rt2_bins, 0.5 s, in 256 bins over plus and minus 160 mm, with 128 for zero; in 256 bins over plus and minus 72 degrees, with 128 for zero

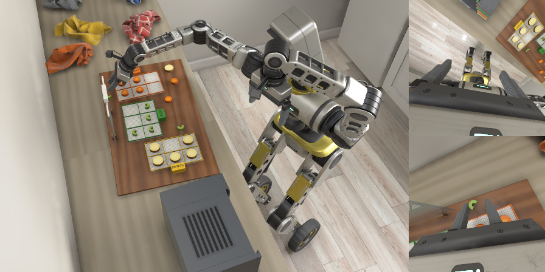R 473 -656 70, 54 -34 -77, -54 -84 0, 37. L 330 88 429, 0 0 -100, 0 -100 0, 110. Base. Camera 997 606 1330, -40 -48 -78, -77 64 0

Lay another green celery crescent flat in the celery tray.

0 144 128 117 127 126 129 169 128 128 128 128 128 128 0 128 128 128
